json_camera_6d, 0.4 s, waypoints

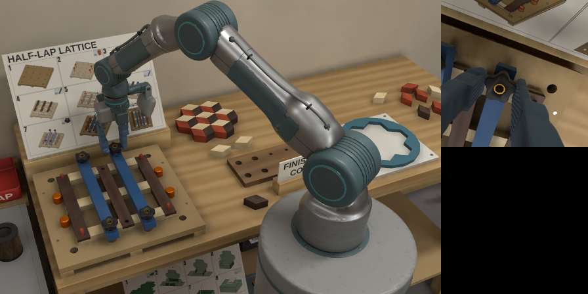R -289 -7 1612, -2 80 61, 89 -26 38, 38. Base. Camera 1077, 2 -80 -60
{"arm": {"position": [-0.289, -0.007, 1.612], "rotation": [-0.461, -0.545, 0.700, 0.887, -0.264, 0.378], "gripper": 0.038}, "base": [0.000, 0.000, 0.000]}

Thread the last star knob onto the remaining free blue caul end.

{"arm": {"position": [-0.286, -0.001, 1.607], "rotation": [-0.051, -0.603, 0.796, 0.998, -0.008, 0.058], "gripper": 0.032}, "base": [0.000, 0.001, 0.000]}
